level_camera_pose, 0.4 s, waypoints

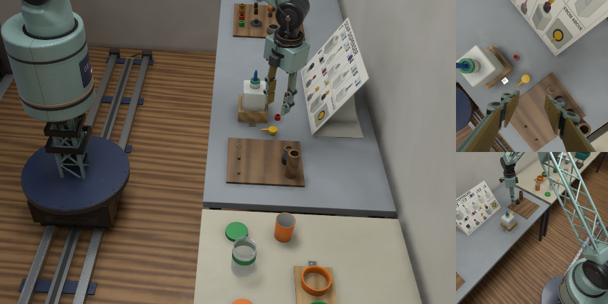R 212 1026 1356, -2 100 1, 67 2 -74, 61. Camera 1946, 3 68 73, 100 -4 0
R553756589498600501567502426061

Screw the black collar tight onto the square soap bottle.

R564784562500600500592500462061
